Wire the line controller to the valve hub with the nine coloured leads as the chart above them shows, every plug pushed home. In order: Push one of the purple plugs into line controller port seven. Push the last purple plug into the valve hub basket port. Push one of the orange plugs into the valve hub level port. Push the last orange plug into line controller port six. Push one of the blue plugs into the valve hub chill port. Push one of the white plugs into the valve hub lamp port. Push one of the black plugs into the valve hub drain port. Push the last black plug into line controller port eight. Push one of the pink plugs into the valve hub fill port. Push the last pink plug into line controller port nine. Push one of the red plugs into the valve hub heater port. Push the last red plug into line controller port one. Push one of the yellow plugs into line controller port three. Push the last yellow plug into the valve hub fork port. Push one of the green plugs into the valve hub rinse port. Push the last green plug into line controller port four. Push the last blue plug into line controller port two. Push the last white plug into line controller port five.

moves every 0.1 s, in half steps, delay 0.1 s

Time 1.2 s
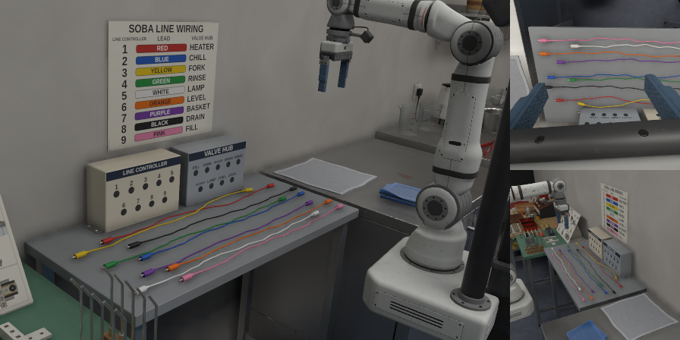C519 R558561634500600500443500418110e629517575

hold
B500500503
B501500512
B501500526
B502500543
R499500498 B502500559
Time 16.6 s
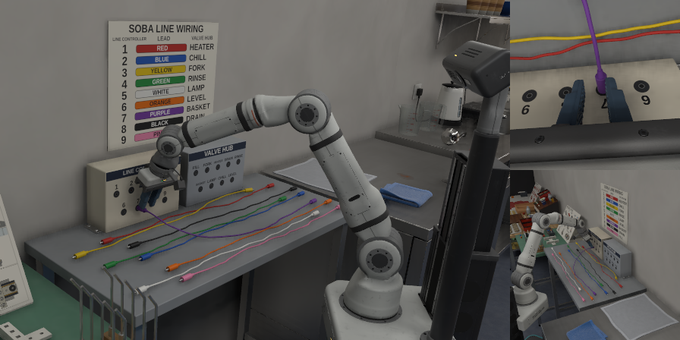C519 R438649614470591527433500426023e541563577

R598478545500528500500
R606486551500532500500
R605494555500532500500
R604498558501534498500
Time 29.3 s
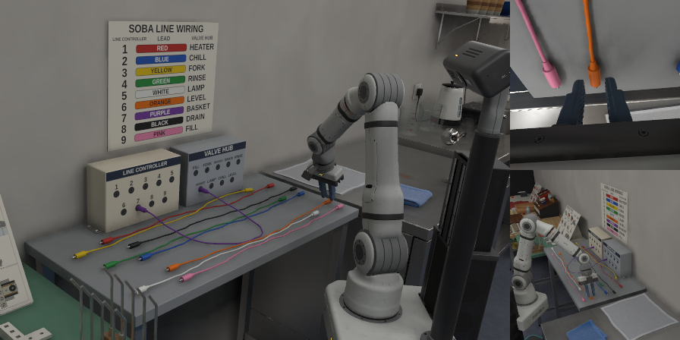C519 R576664685526591531424500565022e582554595

R500518500
R498510501
hold
R500502500
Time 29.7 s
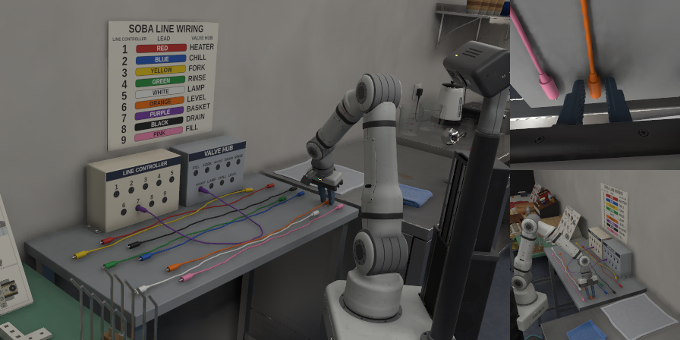C519 R576666685526591531424500565022e582555596

R500500500500500500477
hold
R500500500
hold
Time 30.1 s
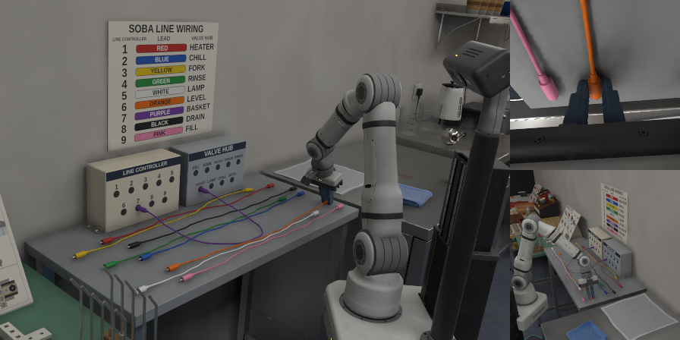C519 R576666685526591531424500565012e582555596

hold
hold
R498482499500490500500
R491462498500478500500
R478448493500468500500
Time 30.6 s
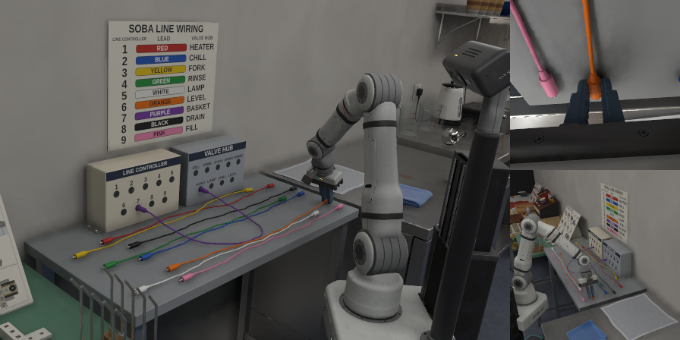C519 R575663684524591533419500559012e583553593

R465444493500464500500
R452448490500464500500
R443454488500462500500
R436462486500462500500
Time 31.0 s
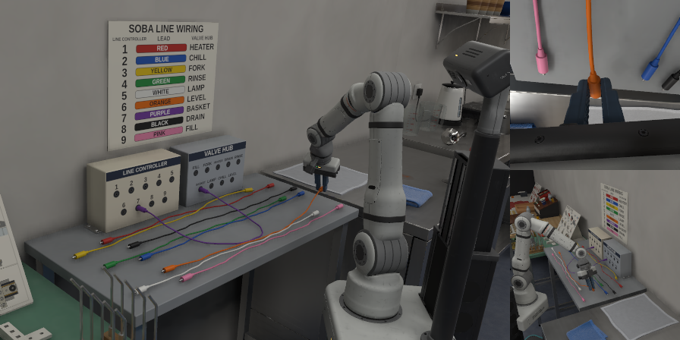C519 R566652682515591538407500536012e585551584

R432468485500462500500
R428474486500462500500
R428480486500462500500
R426488484501462502500
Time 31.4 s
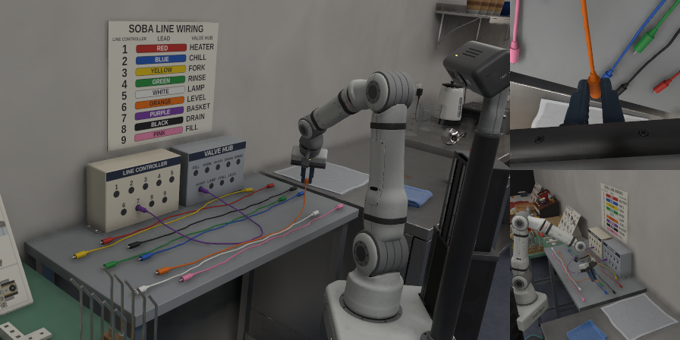C519 R551646679504591541400501509012e584550580

R426494484501462502500
R426500484498462501500
R426506484498462501500
R424512487500462500500
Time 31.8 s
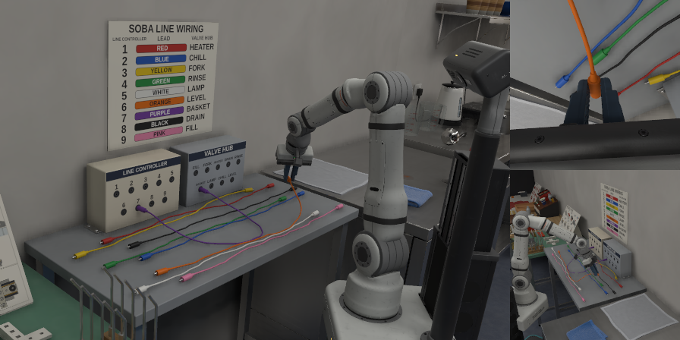C519 R535646676493591540402500481012e582551581

R425516491500462500500
R427520496501462502500
R428522502501464502500
R428524510500464500500
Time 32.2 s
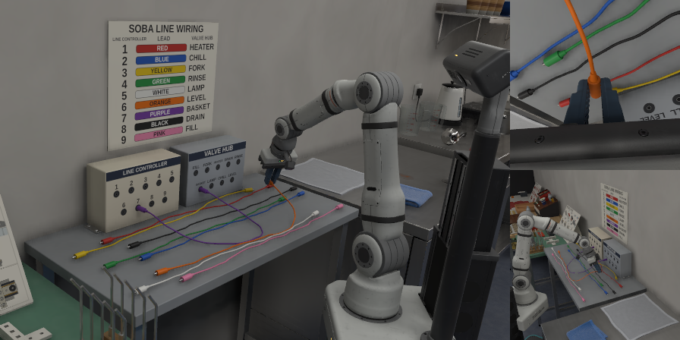C519 R520650675482591537410500456012e577552586

R430524518500462500500
R436522525498462501500
R444516529501462502500
R454510529501466502500
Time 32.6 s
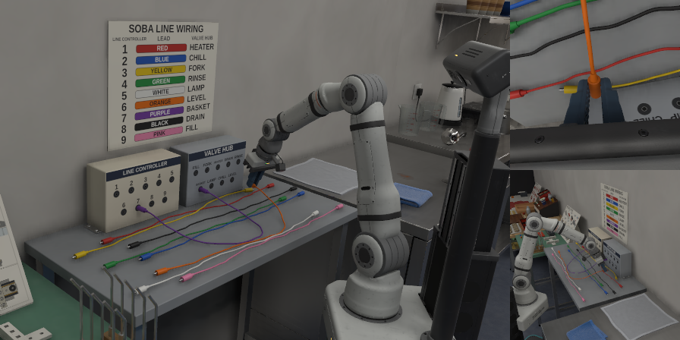C519 R506655680473592530426500433012e570556595

R469506523500472500500
R485502512500484500500
hold
R500500500
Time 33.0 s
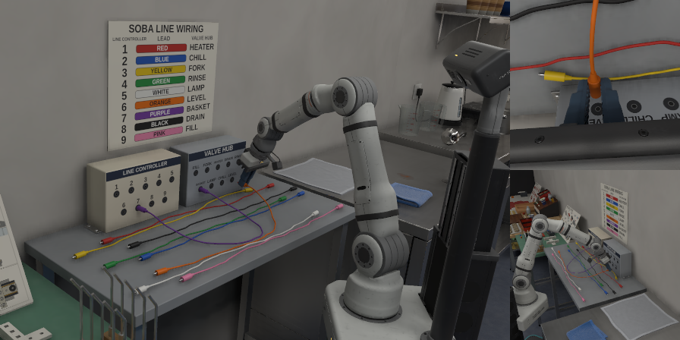C519 R502656683469591526435500424012e568558599

hold
R499500502
R490498509502500501500
R481498515503500503500
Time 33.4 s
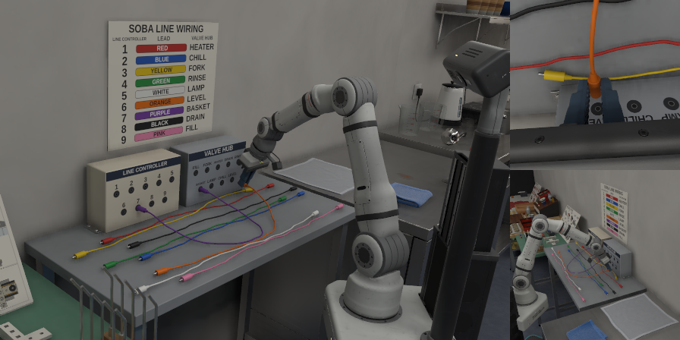C519 R501656684469591527435500424012e567559600

R478498518
R482500517
R482500517
R481498515
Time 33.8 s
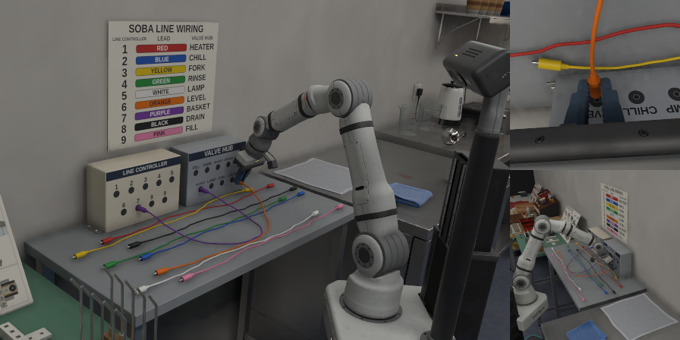C519 R497656687468591527435500424012e565560603

R481498515
R480500518
R482500517
R488500511503500503500
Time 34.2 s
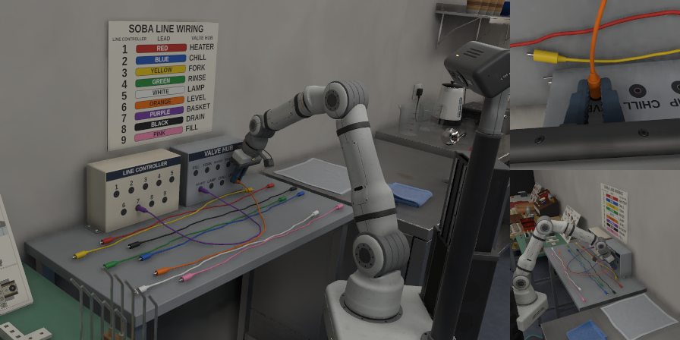C519 R495655689469592526435500424012e563562605

R492500508
R495500505
hold
hold
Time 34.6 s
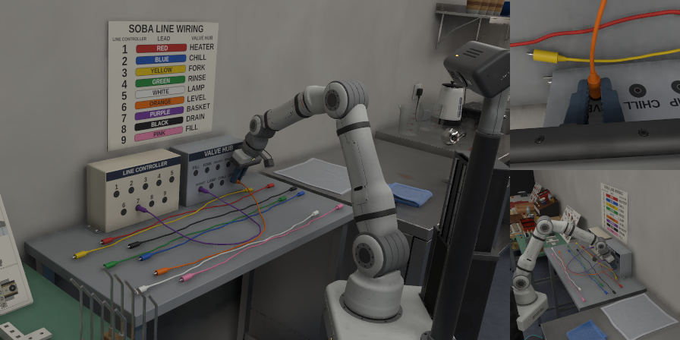C519 R495655689468591527435500424012e563562604

R497500503502500501511
R499500502
hold
R501496498
R506478482
